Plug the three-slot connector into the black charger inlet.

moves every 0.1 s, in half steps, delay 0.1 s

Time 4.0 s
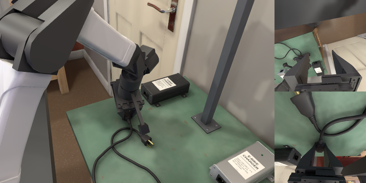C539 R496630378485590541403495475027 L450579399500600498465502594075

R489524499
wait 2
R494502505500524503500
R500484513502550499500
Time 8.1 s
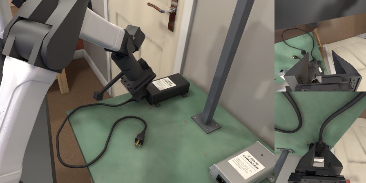C539 R506627398543586527454495589027 L450579399500600498465502594075

R540518467495510491500
R537526454491514495500
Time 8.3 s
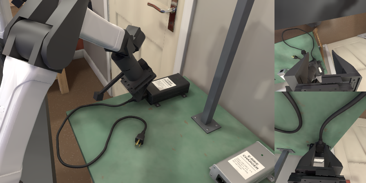C539 R507627397543586527454494589027 L450579399500600498465502594075

R535528451487518497500
R543516465490524500500
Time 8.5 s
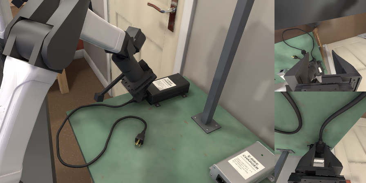C539 R507627397543586528454494589027 L450579399500600498465502594075

R554502484496528501500
R568484511503528497500
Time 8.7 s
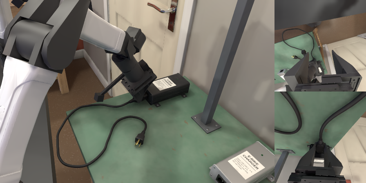C539 R507627398542586527456493590027 L450579399500600498465502594075

R578470532509528495500
R579468534512524490500
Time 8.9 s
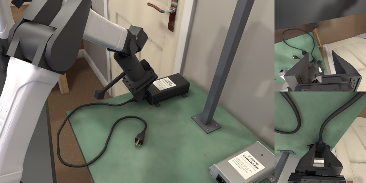C539 R508627398540588524459494591027 L450579399500600498465502594075

hold
R579470531
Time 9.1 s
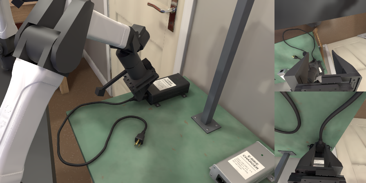C539 R508627398538590522461494592027 L450579399500600498465502594075

hold
R579472531
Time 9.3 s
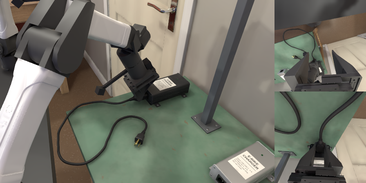C539 R508627398538590522461494592027 L450579399500600498465502594075

R590466535521518475500
R648430558539524456500
R716382582558534432500
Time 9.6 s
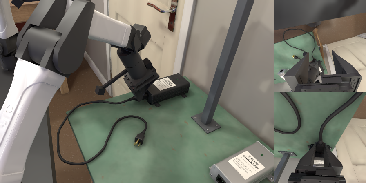C539 R508627399538590521461495592027 L450579399500600498465502594075

R779322596578546409500
R833260603594560388500
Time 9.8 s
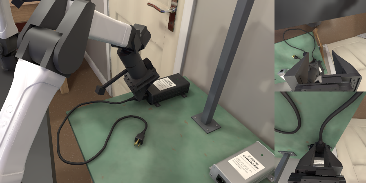C539 R509626399538590522462494592027 L450579399500600498465502594075

R875194595611574367500
R921126584628588347500
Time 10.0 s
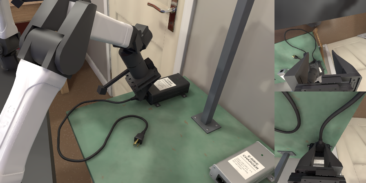C539 R510626400539589522462494592027 L450579399500600498465502594075

R954056564648604326500
R500500500500500500500
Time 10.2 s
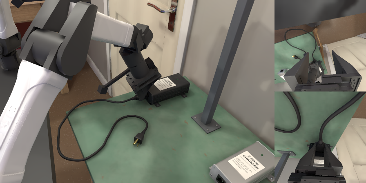C539 R512626400540589522463494593027 L450579399500600498465502594075

hold
hold
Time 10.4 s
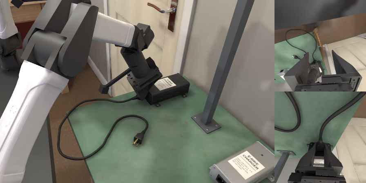C539 R513626400540589523463493592027 L450579399500600498465502594075

L500500500
hold
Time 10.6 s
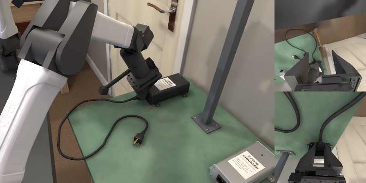C539 R511626400540588524461492592027 L450579399500600498465502594075

R503502495494504502500
R479510481489500512500 L500500500
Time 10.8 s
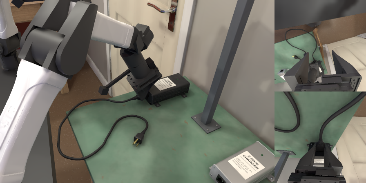C539 R510626400539589523461493592027 L450579399500600498465502594075

R453522464481498521500
R447524460479496522500
R453522464481498521500
R484510477489502509500
R511498494497506500500
R519496498500508497500
R516496497
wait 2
R509496498499506498526
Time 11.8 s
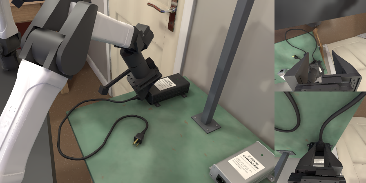C539 R510627400538589523460493592027 L450579399500600498465502594075

hold
hold
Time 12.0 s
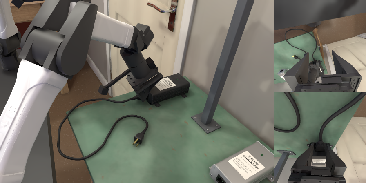C539 R510627400538589523461493592053 L450579399500600498465502594075

R510496500499504498500
R505480496
R495448494497502500500
R488414479496502501500
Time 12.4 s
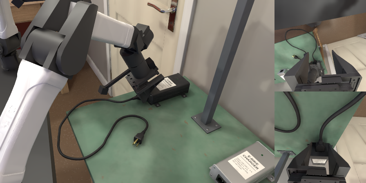C539 R509626400538590523461493592053 L450579399500600498465502594075

R483374463
R482338445
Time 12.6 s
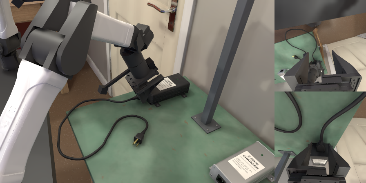C539 R508625398537591520461495592053 L450579399500600498465502594075

R483310434
R484326436
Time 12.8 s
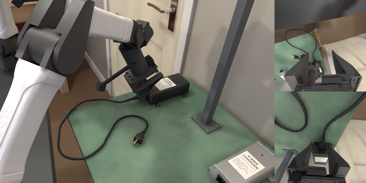C539 R507617395536591519461496592053 L450579399500600498465502594075

R486378442
hold
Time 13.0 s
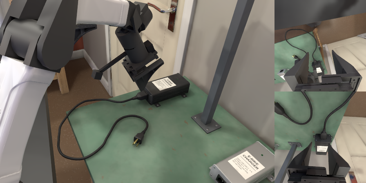C539 R507601393539589524461492592053 L450579399500600498465502594075

hold
hold
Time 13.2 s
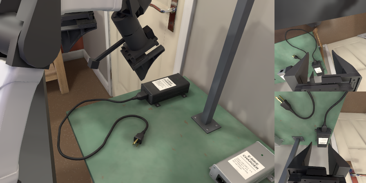C539 R506596391540588525462491592053 L450579399500600498465502594075

hold
hold
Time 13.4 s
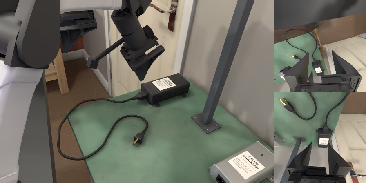C539 R506596390539589524462492592053 L450579399500600498465502594075

hold
hold
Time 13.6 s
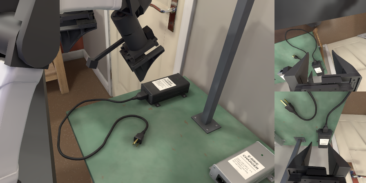C539 R506596390539589523462493592053 L450579399500600498465502594075

hold
hold
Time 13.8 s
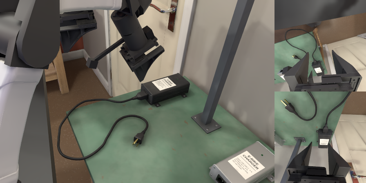C539 R506597390539589523462493592053 L450579399500600498465502594075

hold
hold
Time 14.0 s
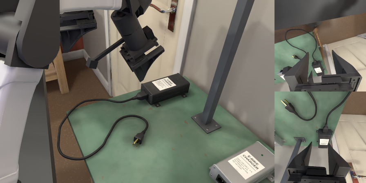C539 R506597390539589523462493592053 L450579399500600498465502594075

hold
hold
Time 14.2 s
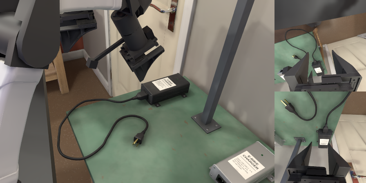C539 R506597390539589523462493592053 L450579399500600498465502594075

done
